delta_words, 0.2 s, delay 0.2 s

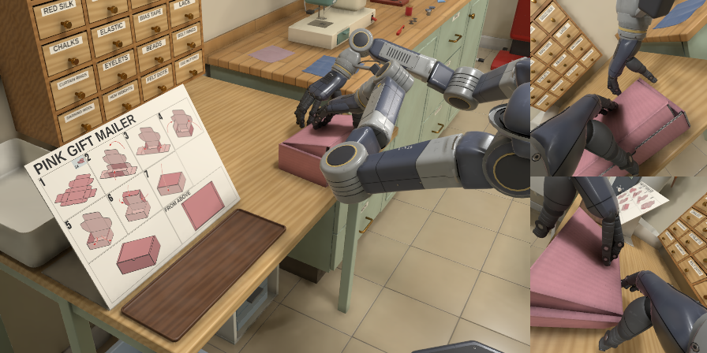R 160 693 1367, -7 100 -5, -85 -9 -53, 96, tips 15 -12 123, 22 96 127, 4 106 125, -12 106 122, -28 105 102. L 195 662 1242, -9 99 9, 72 13 -69, 96, tips 15 13 123, 21 -106 124, 4 -110 125, -13 -107 122, -28 -103 103. Base. Camera 1554, 0 54 84, 100 0 0

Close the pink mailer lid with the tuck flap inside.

R right 0 tipaway 0t500500500i499508498m500500500r500500500l500500500 L right 4 down 9 near 3 tipaway 0t499501500i500498499m500503500r500500500l500499500 B500500500
